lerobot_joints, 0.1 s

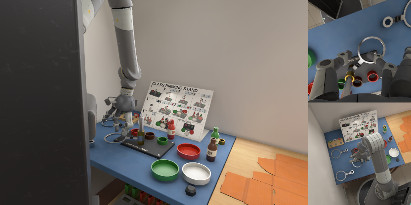R joints 40 36 1 128 1 30 -77, 361 -209 102, -7 16 -98, 92 39 0, 42, tips 0 -34 176, 30 124 157, 0 32 178, -30 124 157. Torso joints 882. Base. Camera -484 -129 499, 92 -26 -29, -26 -96 5
{"j1.pos": 39.6, "j2.pos": 35.6, "j3.pos": 1.3, "j4.pos": 127.6, "j5.pos": 1.2, "j6.pos": 30.2, "j7.pos": -77.5, "grip.pos": 28, "thumb_x.pos": 0.0, "thumb_y.pos": -33.9, "thumb_z.pos": 175.7, "index_x.pos": 30.3, "index_y.pos": 124.0, "index_z.pos": 157.5, "middle_x.pos": 0.0, "middle_y.pos": 31.7, "middle_z.pos": 178.0, "ring_x.pos": -30.3, "ring_y.pos": 124.4, "ring_z.pos": 157.2, "t1.pos": 882.5, "forward.pos": 0.0, "left.pos": 0.0, "turn_left.pos": 0.0}

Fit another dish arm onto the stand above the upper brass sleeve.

{"j1.pos": 34.0, "j2.pos": 35.8, "j3.pos": 2.5, "j4.pos": 129.3, "j5.pos": 4.1, "j6.pos": 27.3, "j7.pos": -70.9, "grip.pos": 28, "thumb_x.pos": 0.0, "thumb_y.pos": -33.2, "thumb_z.pos": 175.6, "index_x.pos": 30.3, "index_y.pos": 124.4, "index_z.pos": 157.0, "middle_x.pos": 0.0, "middle_y.pos": 31.3, "middle_z.pos": 177.9, "ring_x.pos": -30.3, "ring_y.pos": 124.5, "ring_z.pos": 157.7, "t1.pos": 882.5, "forward.pos": 0.1, "left.pos": 0.0, "turn_left.pos": 0.0}
